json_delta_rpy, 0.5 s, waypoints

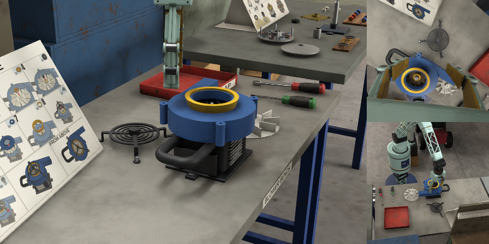R 807 -88 207, 2 -1 -100, -8 -100 1, 132. Base. Camera 817 1107 603, -3 -92 -40, -100 3 0

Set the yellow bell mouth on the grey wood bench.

{"arm": {"position": {"x": -85.7, "y": 46.2, "z": 2.6}, "rotation": {"roll": 0.7, "pitch": 1.0, "yaw": 0.0}, "grip": 0.81}, "base": {"forward": -0.1, "left": 0.1, "turn_left": 0.0}}
